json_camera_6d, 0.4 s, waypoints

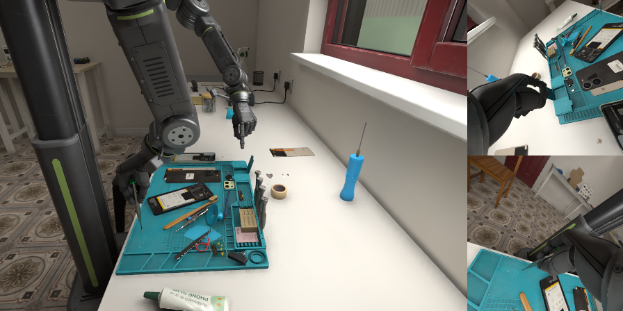R -200 88 544, -5 89 45, -96 -17 22, 2, tips 12 32 104, 20 46 106, 5 47 106, -8 34 52, -18 34 47. L 19 -51 850, -8 89 44, -38 -43 82, 0, tips 28 -65 79, 24 -89 104, 5 -33 54, -8 -32 49, -18 -31 46. Base. Camera 1180, 2 -89 -45
{"right": {"position": [-0.200, 0.088, 0.544], "rotation": [-0.268, 0.422, -0.866, -0.962, -0.167, 0.216], "gripper": 0.002, "thumb": [0.012, 0.032, 0.104], "index": [0.020, 0.046, 0.106], "middle": [0.005, 0.047, 0.106], "ring": [-0.008, 0.034, 0.052], "little": [-0.018, 0.034, 0.047]}, "left": {"position": [0.019, -0.051, 0.850], "rotation": [-0.920, 0.106, -0.376, -0.383, -0.434, 0.815], "gripper": 0.000, "thumb": [0.028, -0.065, 0.079], "index": [0.024, -0.089, 0.104], "middle": [0.005, -0.033, 0.054], "ring": [-0.008, -0.032, 0.049], "little": [-0.018, -0.031, 0.046]}, "base": [0.000, 0.000, 0.000]}

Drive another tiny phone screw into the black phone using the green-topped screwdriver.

{"right": {"position": [-0.205, 0.112, 0.504], "rotation": [-0.267, 0.422, -0.866, -0.962, -0.168, 0.215], "gripper": 0.000, "thumb": [0.012, 0.037, 0.103], "index": [0.020, 0.044, 0.105], "middle": [0.005, 0.044, 0.105], "ring": [-0.008, 0.034, 0.052], "little": [-0.018, 0.034, 0.047]}, "left": {"position": [0.018, -0.051, 0.849], "rotation": [-0.920, 0.106, -0.376, -0.383, -0.433, 0.816], "gripper": 0.000, "thumb": [0.028, -0.065, 0.079], "index": [0.024, -0.092, 0.102], "middle": [0.005, -0.033, 0.054], "ring": [-0.008, -0.032, 0.049], "little": [-0.018, -0.031, 0.046]}, "base": [0.000, 0.000, 0.000]}
